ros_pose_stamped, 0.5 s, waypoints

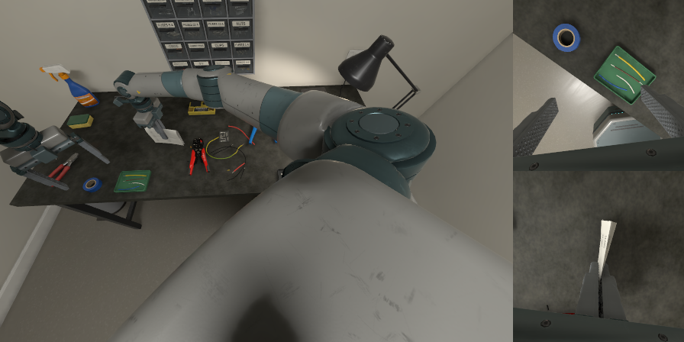R 780 -159 63, 0 0 -100, 58 -81 -1, 2. L 729 137 170, 0 0 -100, 0 -100 0, 128. Camera 102 -49 692, 32 -36 -88, -74 -67 0
right_pose: {position: {x: 0.7805, y: -0.1595, z: 0.0633}, orientation: {x: -0.952, y: -0.306, z: 0.001, w: 0.003}}
right_gripper: {position: 0.0018}
left_pose: {position: {x: 0.7292, y: 0.1374, z: 0.1705}, orientation: {x: -1.000, y: -0.001, z: 0.001, w: 0.001}}
left_gripper: {position: 0.1280}

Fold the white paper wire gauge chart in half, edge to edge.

right_pose: {position: {x: 0.7671, y: -0.1471, z: 0.0645}, orientation: {x: -0.916, y: -0.393, z: -0.063, w: -0.051}}
right_gripper: {position: 0.0037}
left_pose: {position: {x: 0.7291, y: 0.1375, z: 0.1704}, orientation: {x: -1.000, y: -0.001, z: 0.001, w: 0.001}}
